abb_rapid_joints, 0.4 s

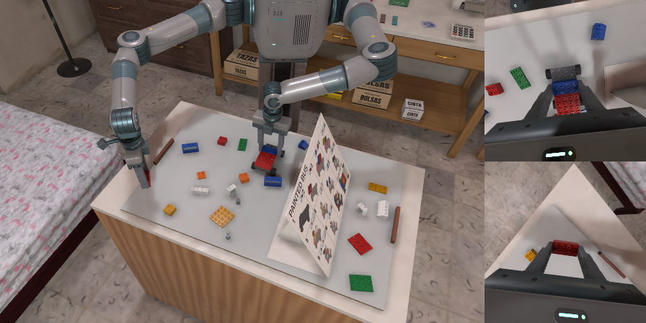R joints 89 55 -96 66 -88 83 89, 683 -538 949, 0 0 -100, -98 -21 0, 62. L joints 95 3 -107 95 -87 73 -113, 533 -93 920, 1 0 -100, 40 92 0, 62. Torso joints 738. Base. Camera 1431 -173 1876, -66 -2 -75, -1 100 -2
T_ROB_R: MoveAbsJ [89.2,54.6,-96.1,66.2,-88.0,83.2,89.3], vmax, fine, tool0;
T_ROB_R: g_MoveTo 62.4;
T_ROB_L: MoveAbsJ [94.6,2.9,-107.3,94.6,-87.1,72.6,-112.7], vmax, fine, tool0;
T_ROB_L: g_MoveTo 62.4;
Set_torso [738.4];
Set_base [0.0,0.0,0.0];

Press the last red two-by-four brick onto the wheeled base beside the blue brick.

T_ROB_R: MoveAbsJ [89.7,56.1,-96.1,75.2,-88.9,83.5,95.1], vmax, fine, tool0;
T_ROB_R: g_MoveTo 52.4;
T_ROB_L: MoveAbsJ [94.7,3.4,-107.1,95.4,-86.9,72.5,-112.4], vmax, fine, tool0;
T_ROB_L: g_MoveTo 73.4;
Set_base [-0.1,-0.1,0.0];
